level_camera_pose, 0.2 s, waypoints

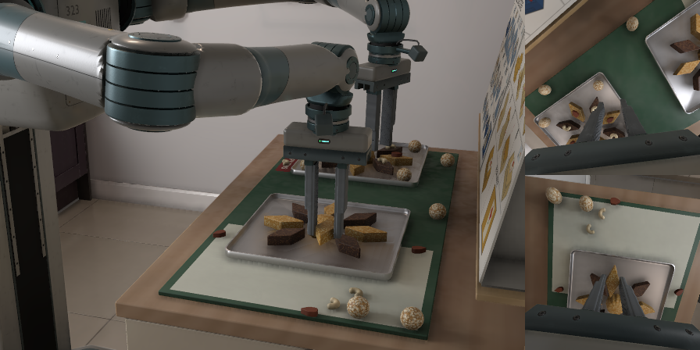R 102 458 1023, 1 100 0, -95 1 31, 31. L 241 422 1374, 0 100 0, -69 0 -72, 38. Base. Camera 518, 0 34 94, 100 0 0
R526615506501600500405501531031 L560606593500600500431500428038 B500500500

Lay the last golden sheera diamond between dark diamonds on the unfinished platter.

R521617509500600500405500531029
